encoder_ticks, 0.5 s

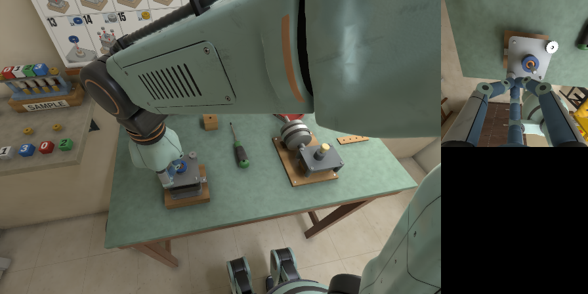R joints -44 2 107 -9 63 162, 296 270 157, 0 -1 -100, -41 -91 1, 0, tips 0 -8 147, 7 4 146, -6 5 146. Torso joints 150. Base. Camera 55 196 570, 57 -12 -81, -20 -98 0
1547,2072,3268,1942,2763,3893,0,0,-8,147,7,4,146,-6,5,146,150,0,0,2048

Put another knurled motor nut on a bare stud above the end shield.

1730,1978,3311,1982,2791,3561,29,0,-22,147,19,12,146,-19,11,147,150,0,0,2048
